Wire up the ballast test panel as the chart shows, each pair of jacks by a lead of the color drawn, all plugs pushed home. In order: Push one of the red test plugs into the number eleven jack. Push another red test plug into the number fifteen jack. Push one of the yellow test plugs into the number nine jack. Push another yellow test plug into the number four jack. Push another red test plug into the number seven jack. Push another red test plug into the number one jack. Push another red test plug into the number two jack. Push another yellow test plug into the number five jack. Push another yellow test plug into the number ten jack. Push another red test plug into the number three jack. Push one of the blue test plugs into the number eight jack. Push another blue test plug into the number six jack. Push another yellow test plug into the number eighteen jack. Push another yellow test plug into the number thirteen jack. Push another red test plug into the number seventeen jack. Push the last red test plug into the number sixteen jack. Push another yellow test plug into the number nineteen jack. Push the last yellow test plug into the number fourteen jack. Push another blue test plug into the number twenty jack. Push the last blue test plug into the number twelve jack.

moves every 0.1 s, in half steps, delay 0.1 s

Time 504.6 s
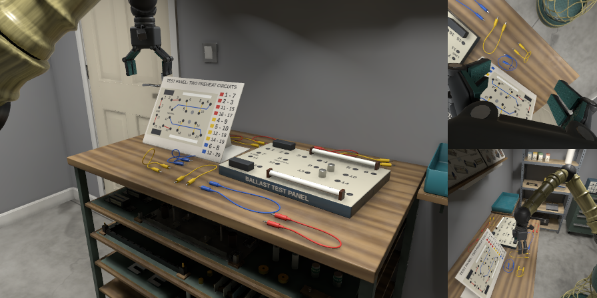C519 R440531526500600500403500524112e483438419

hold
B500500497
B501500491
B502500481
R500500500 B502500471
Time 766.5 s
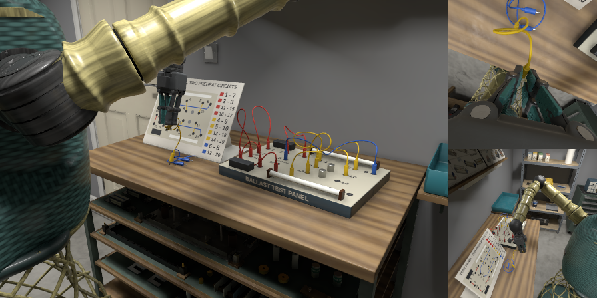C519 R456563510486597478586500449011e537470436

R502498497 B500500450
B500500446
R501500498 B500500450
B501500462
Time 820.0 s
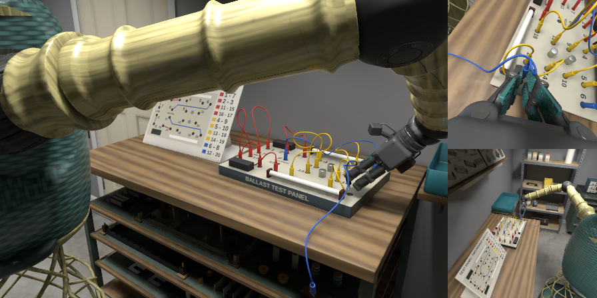C519 R584588447447576538559500581011e544493341

hold
hold
hold
R510492497
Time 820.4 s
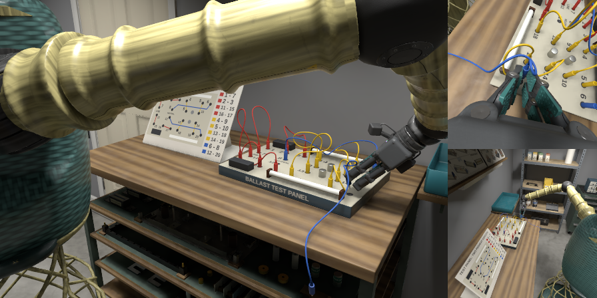C519 R584588447447576538559500581011e544493341

R522484493499500497500
R541472494496500494500
R554464499495500492500
R561464515493500491500e507488542
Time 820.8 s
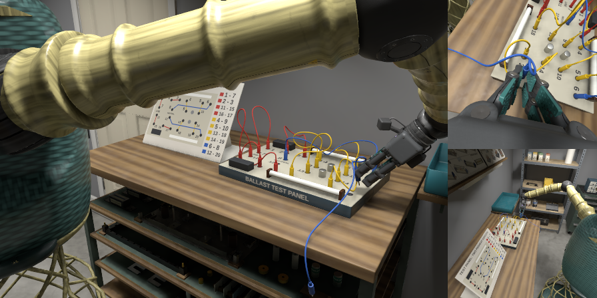C519 R589585446449577538559500581011e544492343

R561470530491500490500e510490557
R559474542492500488500e510488568
R555474551492500488500e510490575
R553476553492502488500
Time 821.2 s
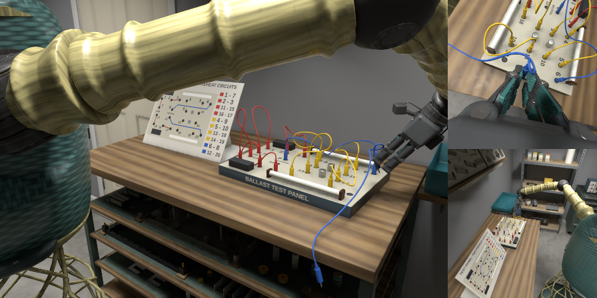C519 R604578452455583533559500581011e546489355

R551478552492502488500
R543482544494500489500
R535484537495500492500
R525488525498500495500
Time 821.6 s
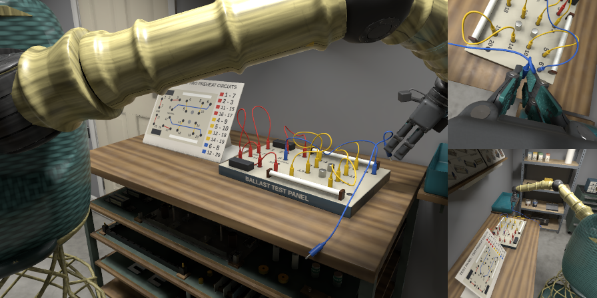C519 R614573462461588528559500581011e547488371

R515494517500500496500
R508498507499500497500
hold
hold
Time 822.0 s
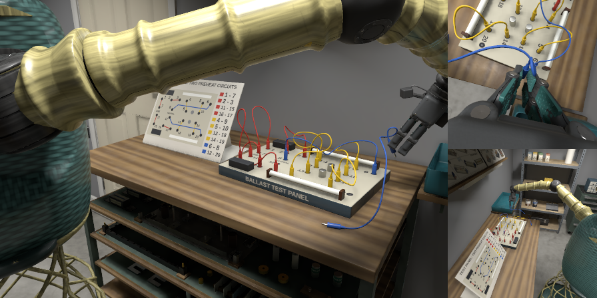C519 R618572465463589527559500581011e548489377

R497498501
hold
hold
hold
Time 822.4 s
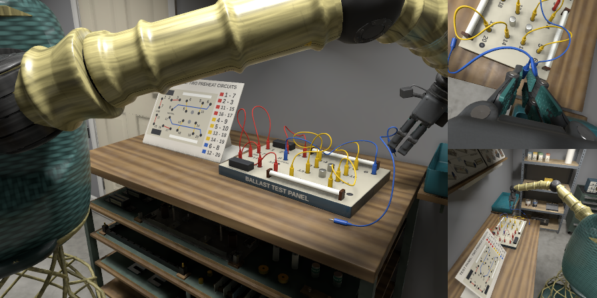C519 R618572465463589527559500581011e548489377

hold
hold
R490502494502500501500
R477506482503500503500
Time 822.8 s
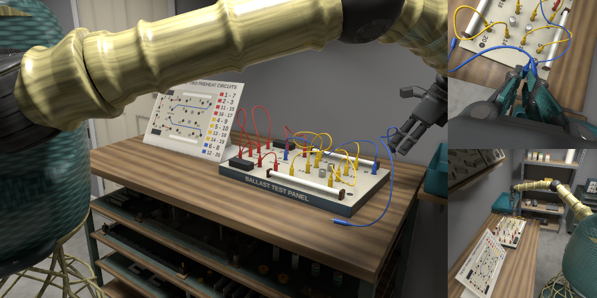C519 R617572465463589527559500581011e548489377

R462512466506502507500e500500440
R451518455506500511500e497506426
R447520449508500512500e494506421
R444518450508500512500e492506422
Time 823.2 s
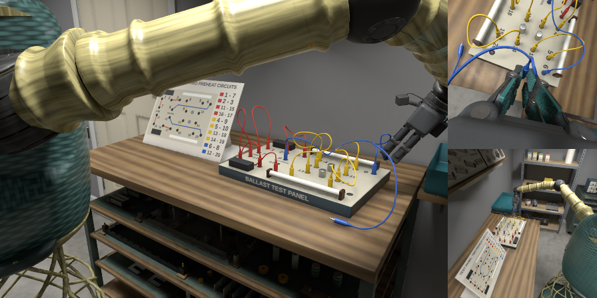C519 R609576457458586531559500581011e547488366

R442518452508500512500e490510421
R440522451508500512500e490514425
R439526463508498512500e490516436
R438530478506498511500
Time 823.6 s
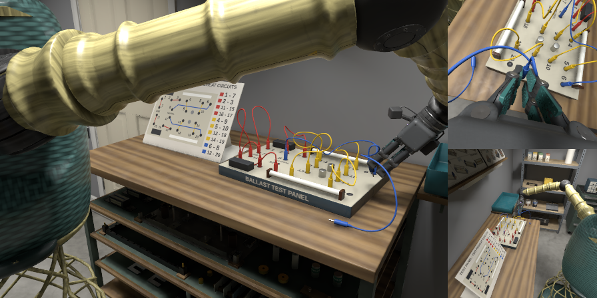C519 R598580448453581536560499580011e545490349

R446530496505500508500
R457528507504500506500
R470520510
R481512510501500503500
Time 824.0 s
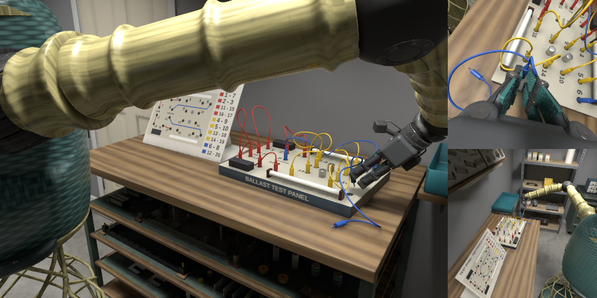C519 R585587446447576539559500581011e544493341

R492504505
hold
hold
hold
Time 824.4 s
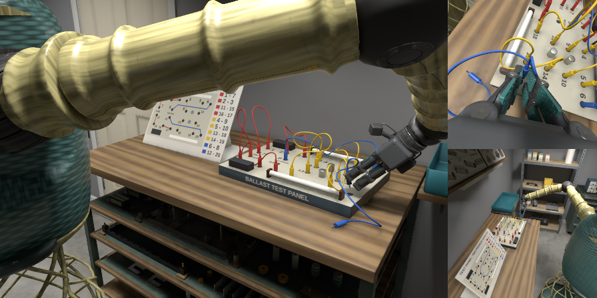C519 R584588447447575539559500581011e544493341

R497500501
hold
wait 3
R499502502
R499506502
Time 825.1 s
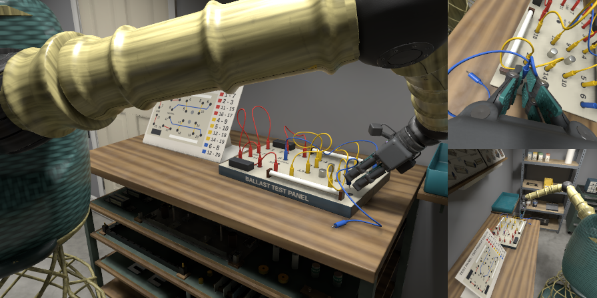C519 R584588447447575539559500581011e544493341

R499510502
R500510500
R498510499
R497510501
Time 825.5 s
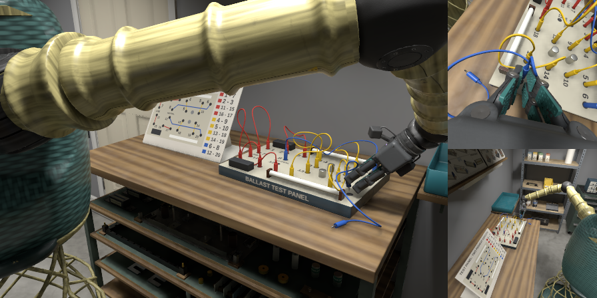C519 R584590447447575539559500581011e544494342

R499508502
R499506502
R500504500
R500506500
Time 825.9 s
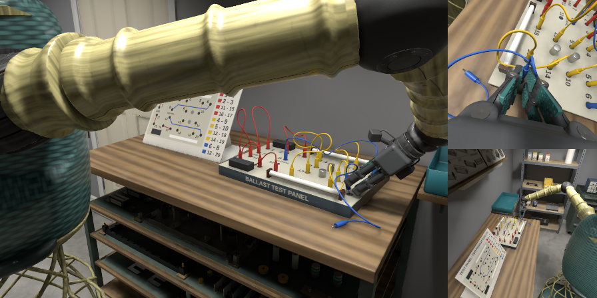C519 R584592447447575539559500581011e545495342

R500504500498500499500
R500500500495500492500e498492499
R503496497488500482500
R507494494483500476500
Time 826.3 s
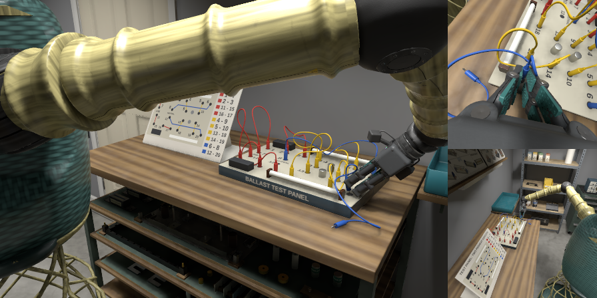C519 R584592447448577538559500581011e544494342

R508496495482500476500
R507496494480500475500
R504496495480500473500e488448519
R503496497483500476500
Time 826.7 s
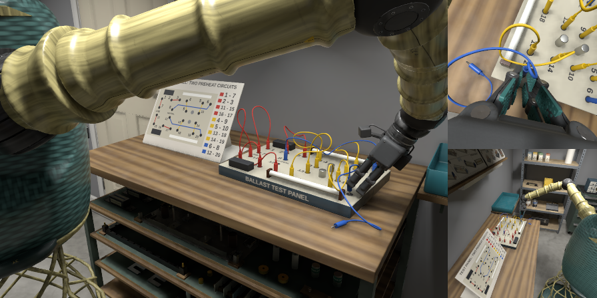C519 R585591446463589527559500581011e542484345

R501498498490500487500
hold
hold
R503504497
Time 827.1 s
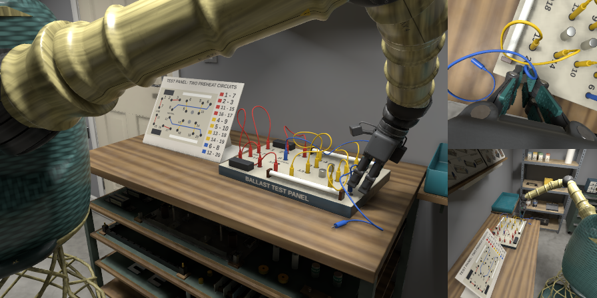C519 R586591445472594520559500581011e541478347

R506508496
R503514497
R501518498
R501526498
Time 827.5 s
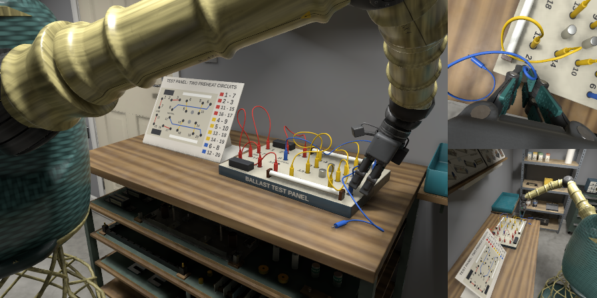C519 R586591445472594521559500581011e541479347

R501530498
hold
hold
R499518497
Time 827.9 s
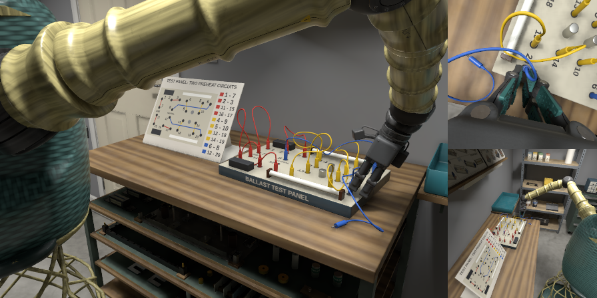C519 R586593445471593522559500581012e542480347

hold
hold
R500518500
hold
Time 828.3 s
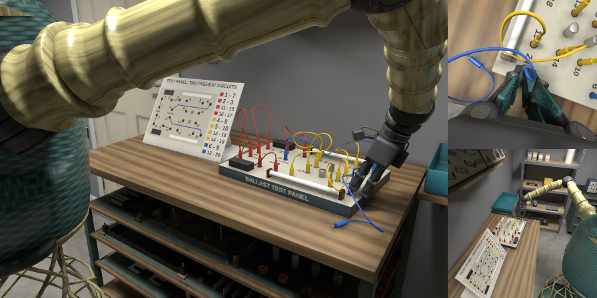C519 R586593445471593522559499581011e542480347

R500520500
R500518500
hold
hold
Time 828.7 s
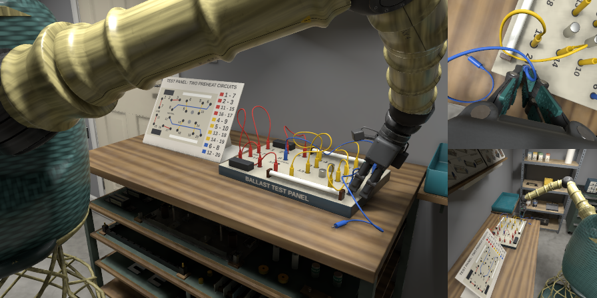C519 R586594445471593521559500581011e542480348

hold
hold
hold
R501504498
R501500498499500497515
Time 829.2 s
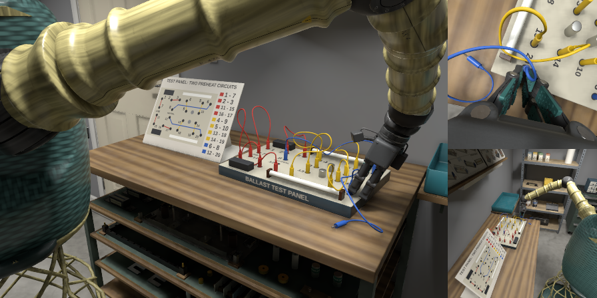C519 R586594445472594521559500581011e542480348

hold
R500498500
R499496502498500499500
R499494502
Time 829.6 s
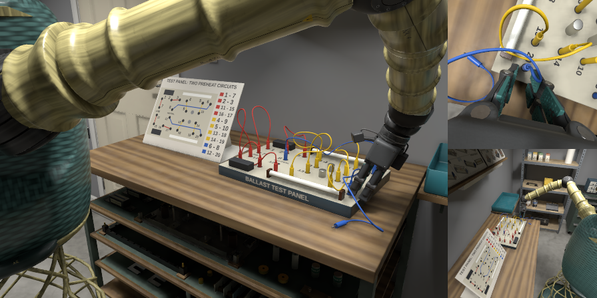C519 R587594445472594521559500581026e542480348

R503478497e497496492
R509456493e492490482
R518426486
R524404483500496500500
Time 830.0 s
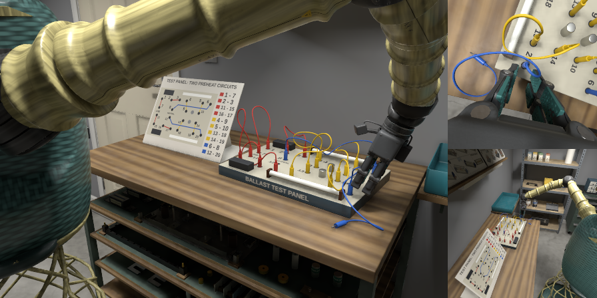C519 R588588443473594520559500581026e541478346

R526402489497476497500e487470499
R524416494495454492500e496478520
R518442503494436489500e501482535
R512460507494424487500e503486537
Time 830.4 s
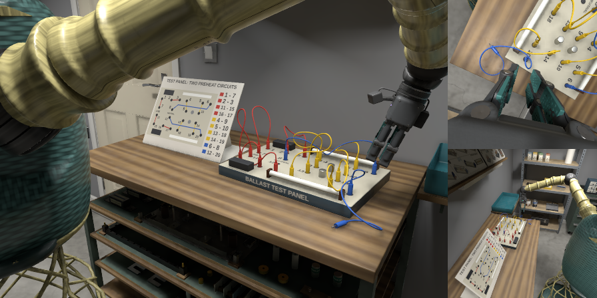C519 R594568441473595512539499592026e538472346

R503468508497420486500e501488530
R498472506499422485500e498486516
R489478500501422486500e494488498
R483486493501422486500e492492482
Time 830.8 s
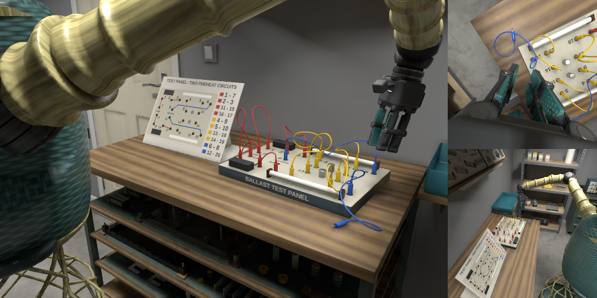C519 R595562442479598499488499599026e538469351

R478494491505422487500e491498469
R473500492507422488500e491504458
R471506491509424488500e491510451
R469508490510424491500e491518445
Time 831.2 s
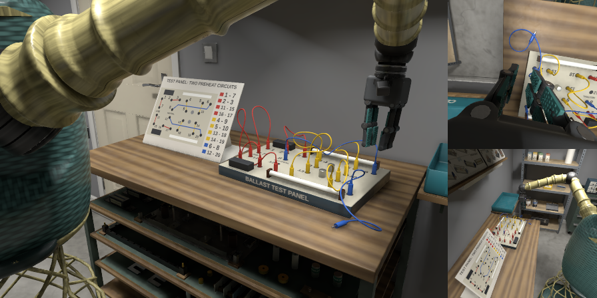C519 R590561440494600494429500571026e536468345

R469512490513424494500e493526441
R471514487513422494500e492532439
R471516487514422497500e492538439
R471518487515424499500e494544444
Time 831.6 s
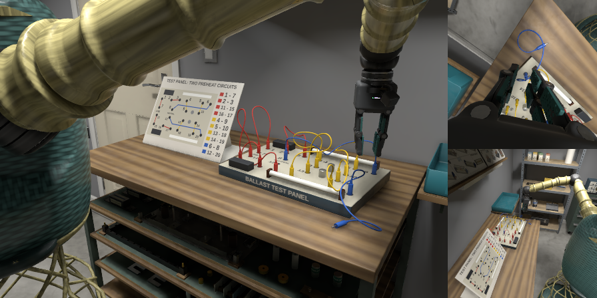C519 R583564437501600502402500519026e534473332

R475520486514424501500e494544448
R478522485514422503500e496544455
R482522486513422505500e499544465
R484524487512422507500e502542477
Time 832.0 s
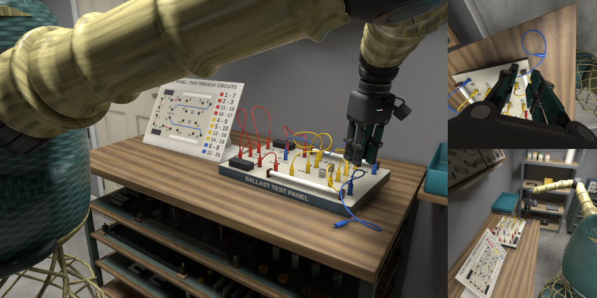C519 R578568434495599512408500462026e533483321

R487524489512422509500e506536490
R489526489510422513500e510530502
R493526491508424514500e515524517
R495526492508422514500e520524527
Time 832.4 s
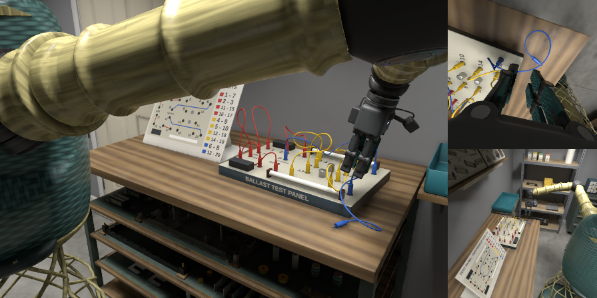C519 R576574431479597513444499417026e534491319

R497524490506422513500e521518534
R499526491503422514500e524516544
R500526494499424514500
R502526494497426514500
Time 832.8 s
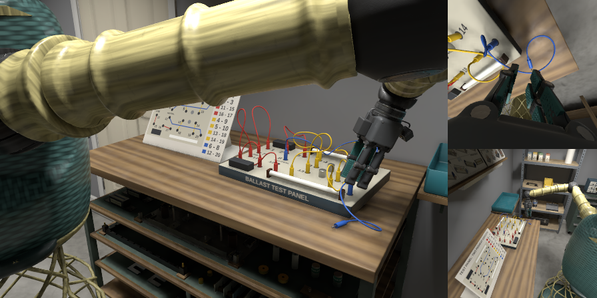C519 R575579429465594500500500400026e539495326

R501522496498436512500
R501518496496448509500
R501514496498462506500e512508530
R501512498497476503500
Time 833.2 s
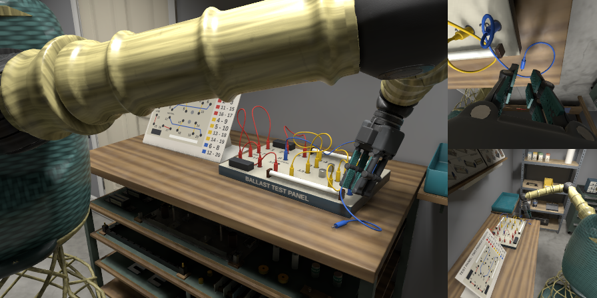C519 R576584428461590482543500410026e543496337

R500506500497490501500
hold
hold
hold
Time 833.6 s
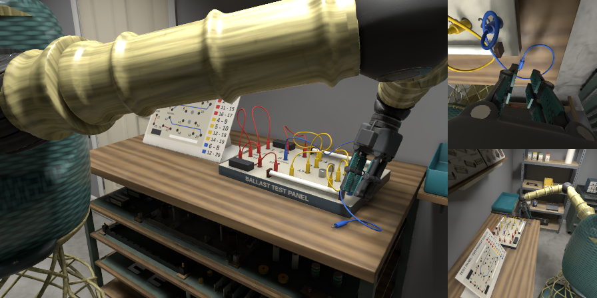C519 R576585428462590478550500413026e544497340

hold
R489512496
R476524491
R466534487503498499500
R465540486
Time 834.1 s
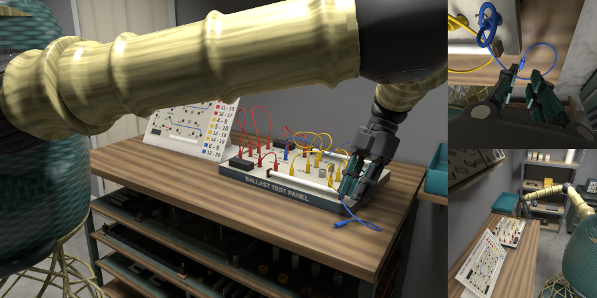C519 R574588427462590478550500413026e544498338

R468544488500500500500
R479544494e501522492
R490538498
R496530499
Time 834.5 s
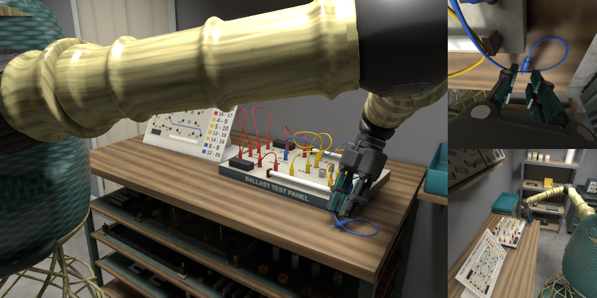C519 R568597424462590478551500414026e544501335

R498520499
R497512501
R497506501
hold
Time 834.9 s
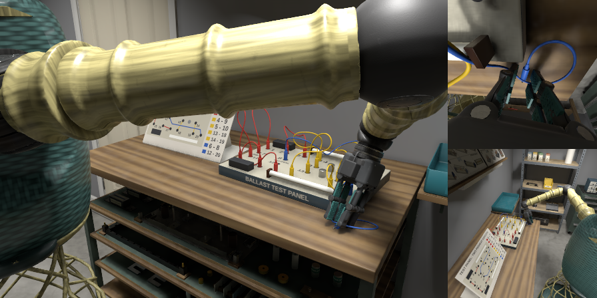C519 R567602424462590478550500414026e544503336

hold
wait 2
R500490500
R504476501
R515460506
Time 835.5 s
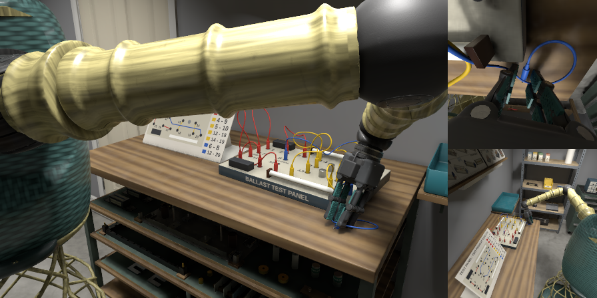C519 R567602424462590478550500414026e544503336

R528450511
R538446513
R541448510e502486516
R536456506e502492511
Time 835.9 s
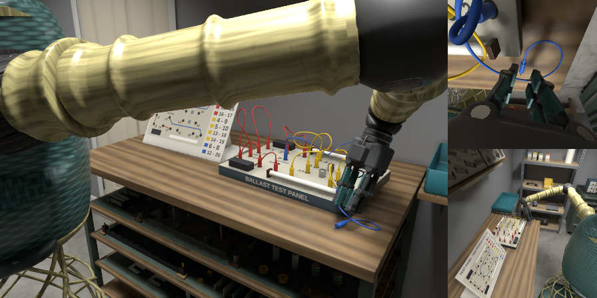C519 R573592426462590478550500414026e544499337

R530466501e501490509
R521476502e501490509
R514482503e500496504
hold
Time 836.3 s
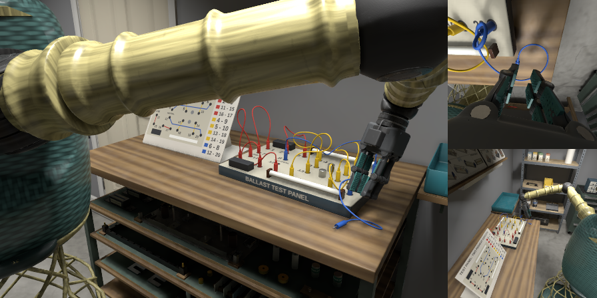C519 R580584426462590478550501414026e544496339

R502498501
hold
hold
hold
R500508500
